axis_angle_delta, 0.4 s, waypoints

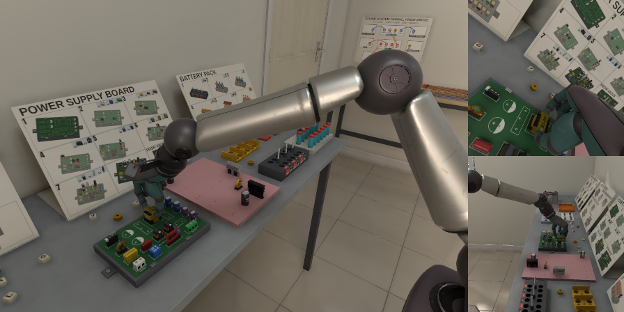R 679 230 835, 0 1 -100, 100 6 0, 17, tips 15 24 124, 16 68 125, 6 45 63, -10 42 56, -22 42 51. Base. Camera 182 515 1251, 58 -68 -45, -76 -65 2

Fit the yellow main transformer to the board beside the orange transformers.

position: -0.1 0.0 -0.7; rotation: 0.23 -0.57 -0.79 0.8; gripper: 0.1; thumb: 0.3 2.9 -0.9; index: 0.4 -2.7 -1.0; middle: 0.0 0.0 0.1; ring: 0.0 0.1 0.0; little: 0.1 0.0 0.1
base: 0.0 0.0 0.0
